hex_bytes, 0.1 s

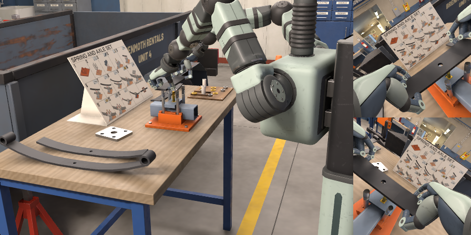R 0 429 1634, -12 95 -29, -91 1 41, 24, tips 14 15 91, 13 66 91, 6 38 53, -9 36 47. L -63 427 1489, 13 95 28, 92 -1 -40, 24, tips 13 -15 91, 13 -66 91, 5 -37 53, -8 -36 47. Base. Camera 1388, -1 34 94, 100 3 0

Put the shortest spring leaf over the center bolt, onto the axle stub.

7BF81580080E8017DFE2B80080080080080080080080080080080080083980282880D7FC7D1E2A800800800800800800800800800800800800800800800
